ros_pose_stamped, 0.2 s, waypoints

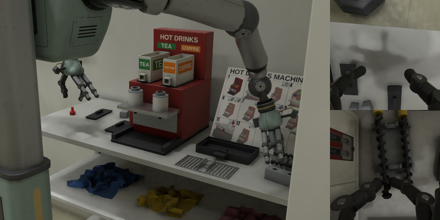R 605 -452 42, 0 -40 -92, -99 -14 6, 8, tips 0 -13 144, 23 88 140, 0 13 146, -23 88 140. L 385 317 151, 0 -1 -100, -8 100 -1, 61, tips 0 41 145, 23 -102 129, 0 -38 146, -23 -103 129. Base. Camera -630 -861 576, 77 56 -30, 59 -81 2
right_pose: {position: {x: 0.6047, y: -0.4524, z: 0.0418}, orientation: {x: 0.743, y: -0.638, z: 0.132, w: 0.157}}
right_gripper: {position: 0.0084}
right_thumb: {thumb_x: 0.0000, thumb_y: -0.0130, thumb_z: 0.1438}
right_index: {index_x: 0.0230, index_y: 0.0883, index_z: 0.1404}
right_middle: {middle_x: 0.0000, middle_y: 0.0131, middle_z: 0.1461}
right_ring: {ring_x: -0.0230, ring_y: 0.0883, ring_z: 0.1404}
left_pose: {position: {x: 0.3846, y: 0.3166, z: 0.1507}, orientation: {x: 0.040, y: -0.999, z: 0.005, w: 0.003}}
left_gripper: {position: 0.0612}
left_thumb: {thumb_x: 0.0000, thumb_y: 0.0406, thumb_z: 0.1447}
left_index: {index_x: 0.0230, index_y: -0.1022, index_z: 0.1295}
left_middle: {middle_x: 0.0000, middle_y: -0.0382, middle_z: 0.1462}
left_ring: {ring_x: -0.0230, ring_y: -0.1026, ring_z: 0.1291}
base: {forward: 0.0000, left: 0.0000, turn_left: 0.000}

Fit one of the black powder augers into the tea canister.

right_pose: {position: {x: 0.6001, y: -0.4503, z: 0.0754}, orientation: {x: 0.745, y: -0.633, z: 0.132, w: 0.163}}
right_gripper: {position: 0.0000}
right_thumb: {thumb_x: 0.0000, thumb_y: 0.0161, thumb_z: 0.1266}
right_index: {index_x: 0.0230, index_y: 0.0868, index_z: 0.1414}
right_middle: {middle_x: 0.0000, middle_y: -0.0311, middle_z: 0.1141}
right_ring: {ring_x: -0.0230, ring_y: 0.0868, ring_z: 0.1414}
left_pose: {position: {x: 0.3842, y: 0.3167, z: 0.1508}, orientation: {x: 0.037, y: -0.999, z: 0.001, w: 0.002}}
left_gripper: {position: 0.0622}
left_thumb: {thumb_x: 0.0000, thumb_y: 0.0403, thumb_z: 0.1447}
left_index: {index_x: 0.0230, index_y: -0.1025, index_z: 0.1292}
left_middle: {middle_x: 0.0000, middle_y: -0.0384, middle_z: 0.1462}
left_ring: {ring_x: -0.0230, ring_y: -0.1026, ring_z: 0.1292}
base: {forward: 0.0001, left: -0.0006, turn_left: 0.000}
